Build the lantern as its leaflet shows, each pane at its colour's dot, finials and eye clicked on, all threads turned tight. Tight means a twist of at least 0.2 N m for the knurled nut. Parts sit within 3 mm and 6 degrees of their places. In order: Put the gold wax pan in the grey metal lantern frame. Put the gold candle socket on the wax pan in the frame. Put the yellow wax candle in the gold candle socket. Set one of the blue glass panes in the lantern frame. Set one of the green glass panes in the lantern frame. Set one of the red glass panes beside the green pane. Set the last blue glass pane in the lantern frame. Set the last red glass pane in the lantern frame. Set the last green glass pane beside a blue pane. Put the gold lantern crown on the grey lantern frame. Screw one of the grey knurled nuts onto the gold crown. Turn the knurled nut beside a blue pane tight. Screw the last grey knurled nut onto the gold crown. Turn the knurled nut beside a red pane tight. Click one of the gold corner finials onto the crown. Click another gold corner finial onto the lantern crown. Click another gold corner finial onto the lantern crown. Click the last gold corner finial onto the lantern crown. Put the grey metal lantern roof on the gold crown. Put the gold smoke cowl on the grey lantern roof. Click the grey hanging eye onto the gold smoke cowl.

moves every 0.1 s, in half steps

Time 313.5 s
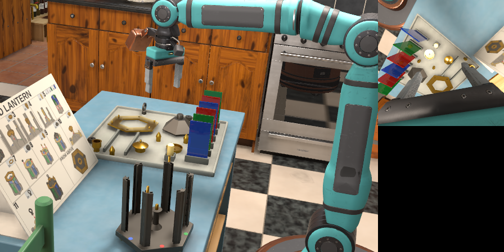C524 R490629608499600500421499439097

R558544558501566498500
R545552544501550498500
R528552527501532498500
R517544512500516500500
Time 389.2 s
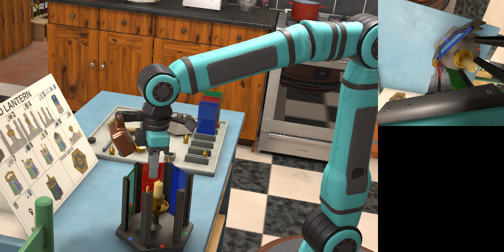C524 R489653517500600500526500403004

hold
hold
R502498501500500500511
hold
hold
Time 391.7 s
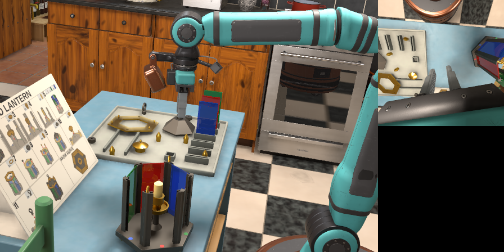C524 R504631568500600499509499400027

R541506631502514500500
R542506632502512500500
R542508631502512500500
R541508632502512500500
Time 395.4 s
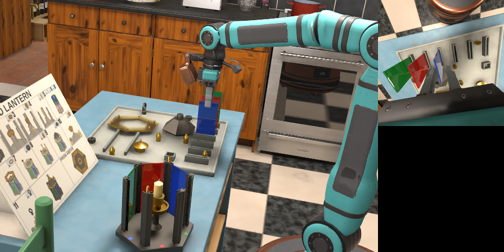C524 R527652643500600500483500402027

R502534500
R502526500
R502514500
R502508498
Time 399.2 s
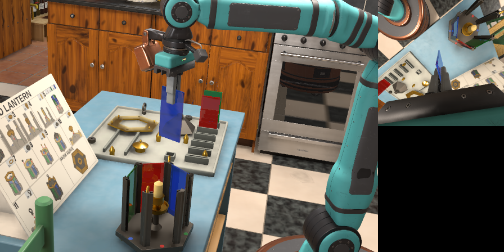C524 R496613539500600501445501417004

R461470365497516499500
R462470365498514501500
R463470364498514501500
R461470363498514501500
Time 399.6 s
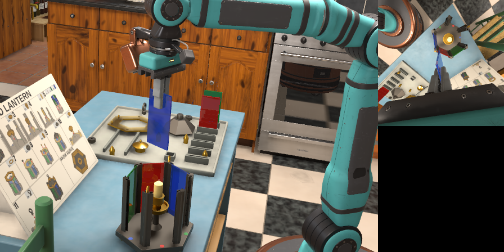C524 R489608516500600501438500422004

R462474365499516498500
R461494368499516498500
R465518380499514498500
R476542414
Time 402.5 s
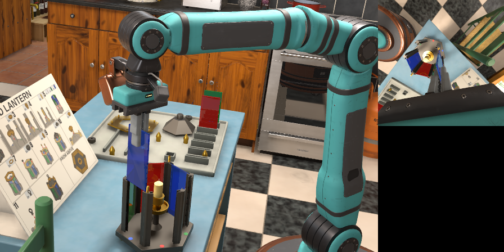C524 R481619489500600500429500429004

R501506501
R501504501
hold
hold
hold
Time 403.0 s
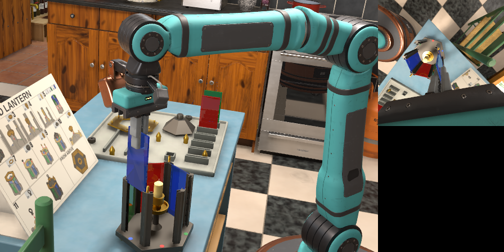C524 R481620489500600500429500429004

R501516501
R501538501
R501566501
R501588501
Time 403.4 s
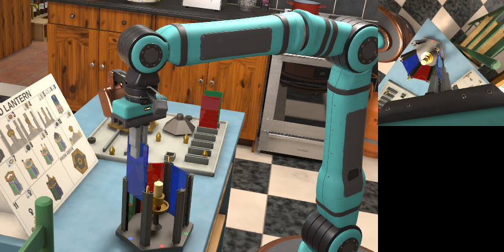C524 R481627489500600500429500429004

R503606503
R503616503
R503604503
R501582501
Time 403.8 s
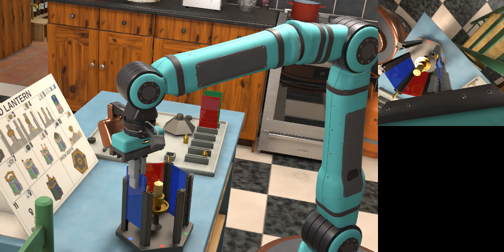C524 R481644489500600500429500429004

R501556501
R501536501
R501522501
R501510501
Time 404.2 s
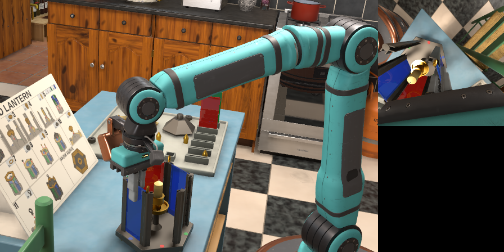C524 R481653489500600500429500429004

hold
hold
hold
R501498501500500500511
hold
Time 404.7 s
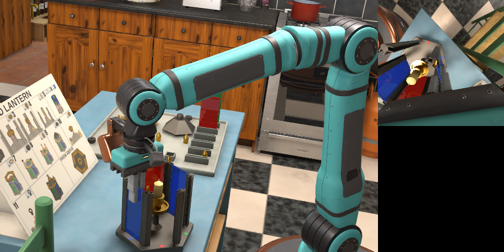C524 R481653489500600500429500429010

hold
hold
hold
hold
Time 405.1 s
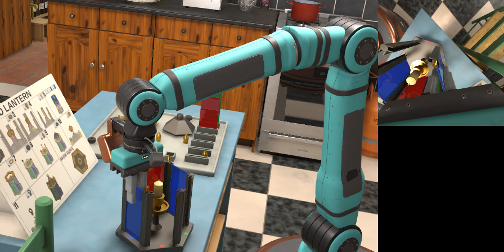C524 R481653489500600500429500429015

hold
R501478501
R501456501
R501426501
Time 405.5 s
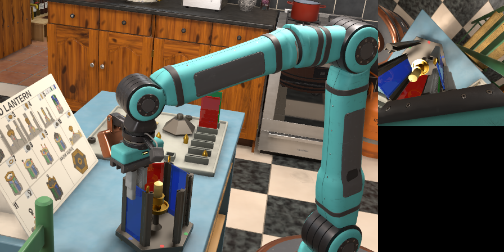C524 R481649489500600500429500429015

R503406506
R508394523500498500500
R515394550500494500512
R527418584500490500500
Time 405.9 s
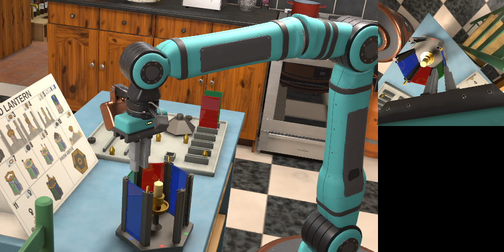C524 R482633493500600500431500428026

R534450612500488500500
R537478630500488500500
R540494636500486500500
R541500637500486500500
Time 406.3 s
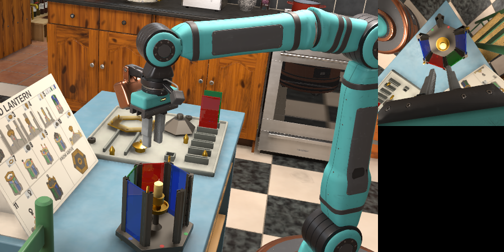C524 R488629514500600499436500423027

R541504638502486499500
R541504639502486499500
R541504638503486500500
R541506639501486502500
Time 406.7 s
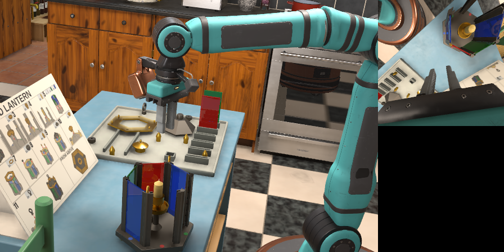C524 R495629537500600499443500418027

R541506637501486502500
R541504639503486501500
R540504639503486501500
R539504638503486501500
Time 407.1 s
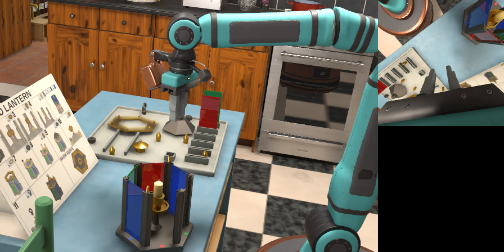C524 R502630561500600499450499414027

R541506639502486499500
R541506638502486499500
R541504639502486499500
R540504639503486501500
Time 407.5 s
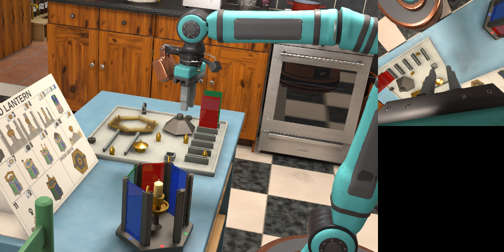C524 R507631581500600499456499410027

R539504639503486501500
R541506640503486501500
R542506639502486499500
R541506639502486499500
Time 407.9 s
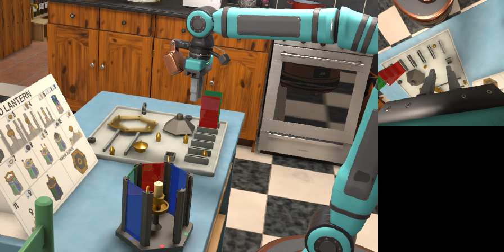C524 R515633607500600499464499407027

R540504639502486499500
R541504638502486499500
R542504640502486499500
R541506638504486499500
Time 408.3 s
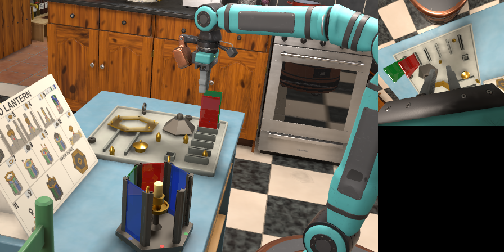C524 R521634630500600499472499404027

R540508638504486499500
R540518636502486499500
R538532629502486499500
R530544600502488500500
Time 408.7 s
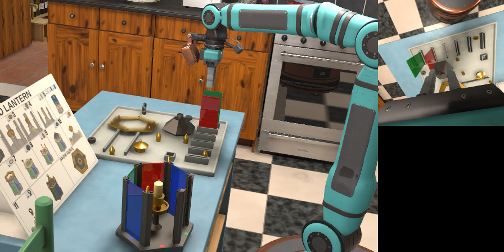C524 R528637652500600499480499402027

R521550567
R513544534
R507536515
R503522504
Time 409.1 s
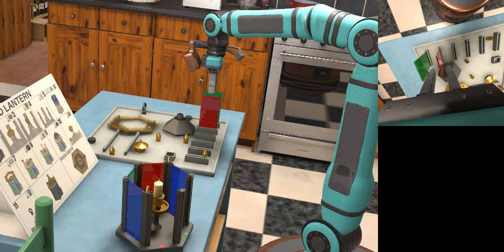C524 R529645659500600500482500402027

R500512500
R500504500
hold
hold
hold
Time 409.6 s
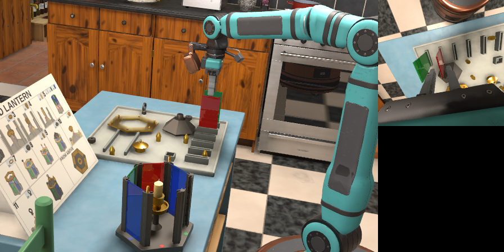C524 R529646659500600500482500402027

hold
hold
R503498495
hold
R503496495
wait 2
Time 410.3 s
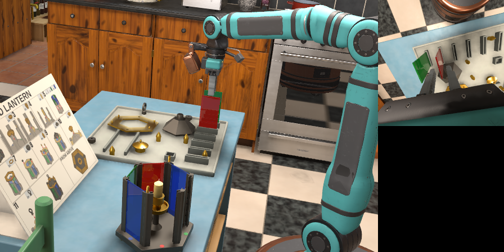C524 R529646658500600500482500402027

R501504496500498500500
R501514496
R501528496
R502538498
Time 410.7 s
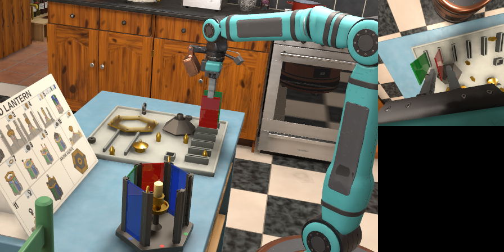C524 R529649658500600500483500402027

R502544498
R502542498
R502534498
R502526498
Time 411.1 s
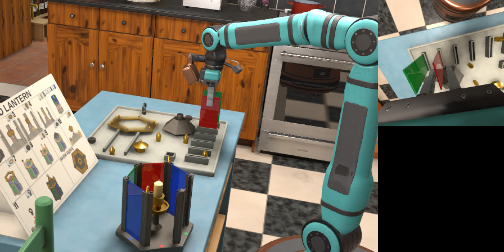C524 R529656658500600500483500402027

R502514498
hold
R504502499
hold
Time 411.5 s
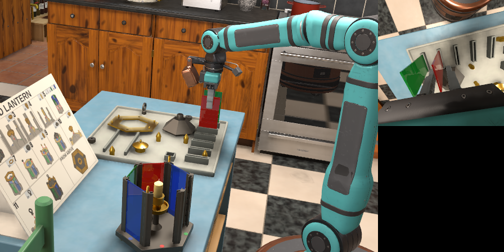C524 R529658658500600500483500402027

R502498500500500500473
hold
hold
hold
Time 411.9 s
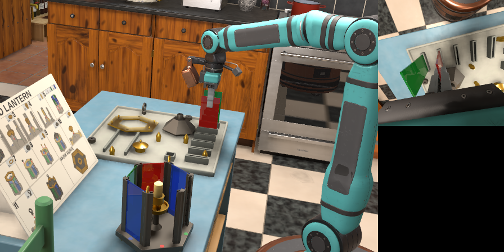C524 R529658658500600500483500402004

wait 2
R504480497
R504458497
R502428498
R501406496
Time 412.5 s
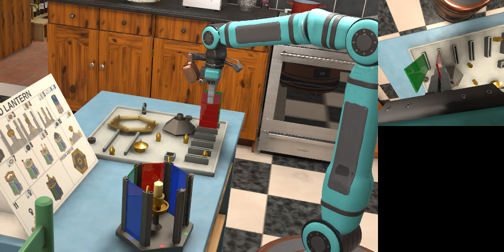C524 R529653658500600500483500402004

R498394476500498500500
R493392450500496500500
R488408417500494500500
R482430391500492500500
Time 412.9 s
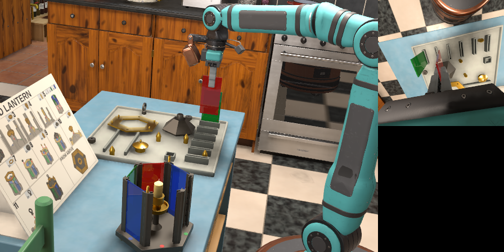C524 R528636651500600500485500401004

R481452375500490500500
R479464370498490500500
R479470366498490502500
R477472366498490502500
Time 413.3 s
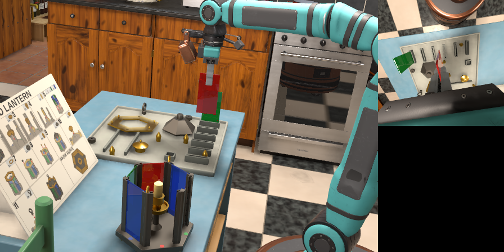C524 R524629630501600501490501400004

R479472363498490500500
R479472363498490500500
R477474363498492500500
R479474363498492500500
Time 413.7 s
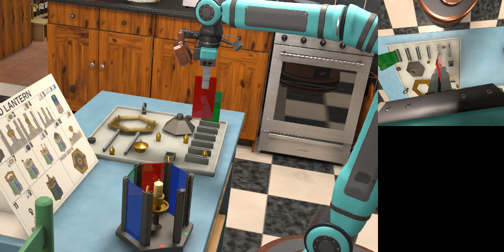C524 R520624607500600501496501400004

R476474365498490500500
R478474365498490500500
R478472364498490502500
R478472364498490502500
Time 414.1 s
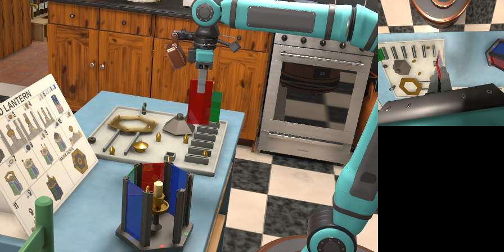C524 R516620585501600501501501400004

R478472364498490500500
R476474363498490500500
R476474365498492500500
R476474364498492500500
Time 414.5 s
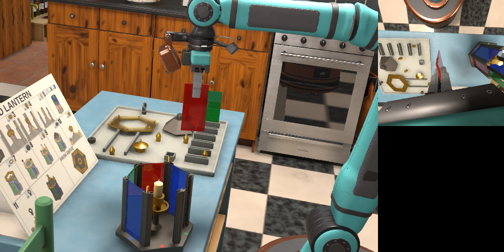C524 R512616562500600501507501400004

R478472364498490500500
R477474364498490500500
R477474363498490500500
R477474365498490500500
